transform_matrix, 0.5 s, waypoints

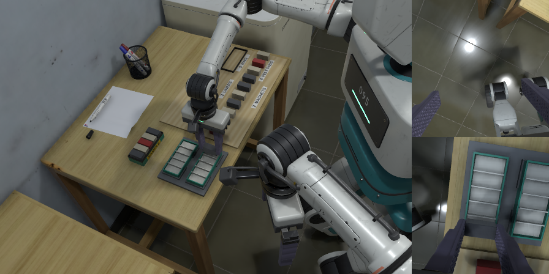R 483 -180 64, 0 0 -100, 82 -57 0, 46. L 385 214 299, 0 0 -100, 0 -100 0, 128. Base. Camera 493 542 1036, 0 -62 -79, -99 13 -10
right matrix: 0.571 0.821 -0.005 0.483 0.821 -0.571 -0.003 -0.180 -0.005 -0.002 -1.000 0.064; gripper: 0.046
left matrix: 1.000 0.001 0.000 0.385 0.001 -1.000 0.000 0.214 0.000 0.000 -1.000 0.299; gripper: 0.128
base: 0.000 0.000 0.000

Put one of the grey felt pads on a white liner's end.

right matrix: 0.578 0.816 0.000 0.484 0.816 -0.578 0.002 -0.178 0.002 -0.001 -1.000 0.062; gripper: 0.044
left matrix: 1.000 0.001 0.000 0.385 0.001 -1.000 -0.001 0.214 0.000 0.001 -1.000 0.299
